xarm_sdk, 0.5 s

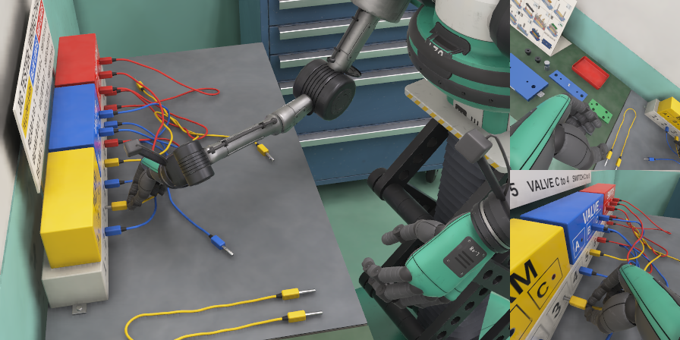R 601 -250 48, 54 -15 -83, -27 -96 0, 0, tips 15 36 124, 16 56 126, 6 44 74, -10 40 66, -22 39 59. L 422 304 318, 14 -81 -57, -81 -42 40, 25, tips 15 -26 124, 21 -67 126, 4 -67 125, -12 -68 122, -27 -69 109. Base. Camera 805 795 939, -32 -71 -62, -90 43 -3
right.set_servo_cartesian([600.9, -249.7, 47.8, 179.9, -34.0, -15.8])
right.set_gripper_position(0)
right.move_thumb(15.2, 36.4, 124.2)
right.move_index(16.4, 55.9, 126.3)
right.move_middle(6.1, 43.6, 74.0)
right.move_ring(-9.8, 39.9, 65.7)
right.move_little(-21.6, 38.8, 59.4)
left.set_servo_cartesian([421.7, 303.9, 318.0, 144.8, -46.2, -35.6])
left.set_gripper_position(224)
left.move_thumb(15.3, -26.4, 124.3)
left.move_index(21.0, -66.5, 125.6)
left.move_middle(4.1, -66.9, 125.4)
left.move_ring(-12.4, -67.6, 121.6)
left.move_little(-27.4, -69.4, 109.4)
base.move(0.0, 0.0, 0.0)

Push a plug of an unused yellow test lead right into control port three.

right.set_servo_cartesian([604.0, -250.4, 47.6, 179.9, -34.0, -15.8])
right.set_gripper_position(1)
right.move_thumb(15.3, 40.3, 124.3)
right.move_index(16.8, 52.4, 125.0)
right.move_middle(6.0, 43.9, 73.9)
right.move_ring(-9.9, 39.9, 65.8)
right.move_little(-20.7, 38.6, 59.3)
left.set_servo_cartesian([421.8, 303.9, 318.0, 144.8, -46.2, -35.7])
left.set_gripper_position(227)
left.move_middle(4.1, -67.3, 125.4)
left.move_ring(-12.4, -67.5, 121.7)
left.move_little(-27.3, -69.8, 109.4)
base.move(0.1, 0.0, 0.0)
